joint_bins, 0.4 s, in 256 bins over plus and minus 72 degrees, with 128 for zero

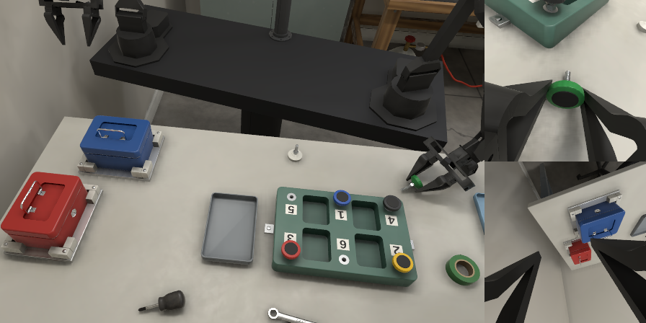R joints 7 -25 115 4 57 -2, 395 -413 234, 53 13 -84, -16 99 5, 66. L joints -31 9 133 63 55 49, 396 500 21, 43 -59 -69, -80 -60 1, 36. Camera 1025 224 748, -60 -18 -78, -31 95 2

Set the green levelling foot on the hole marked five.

128 128 128 128 128 128 255 139 116 118 110 133 130 101
